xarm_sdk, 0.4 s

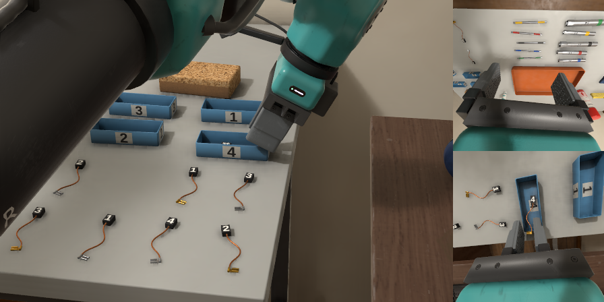R 793 -217 36, -9 44 -89, 98 20 0, 20. L 539 241 245, 0 0 -100, 0 100 0, 94. Camera 75 -432 432, 82 30 -49, 34 -94 -2
right.set_servo_cartesian([792.9, -217.2, 36.4, 179.9, -26.8, 101.3])
right.set_gripper_position(181)
left.set_servo_cartesian([539.2, 241.0, 244.7, -180.0, 0.0, 180.0])
left.set_gripper_position(850)

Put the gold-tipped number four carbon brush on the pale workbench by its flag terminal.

right.set_servo_cartesian([793.0, -217.4, 36.2, 179.6, -27.9, 101.5])
right.set_gripper_position(154)
left.set_servo_cartesian([539.1, 241.1, 244.7, -180.0, 0.0, 180.0])
